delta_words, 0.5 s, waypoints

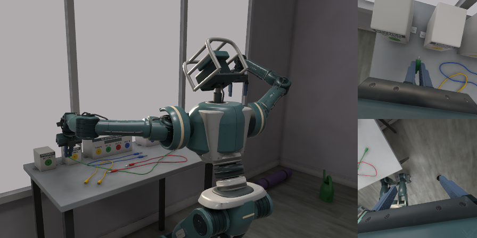R 366 197 1689, 0 100 0, 86 0 50, 110. L -544 474 1315, -23 93 29, 76 -1 65, 11. Base. Camera 562, 0 21 98, 100 -2 0

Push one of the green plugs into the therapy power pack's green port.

R right 0 tipaway 0 L left 58 down 30 near 38 ccw 1 tipleft 1 close 11 B500500500
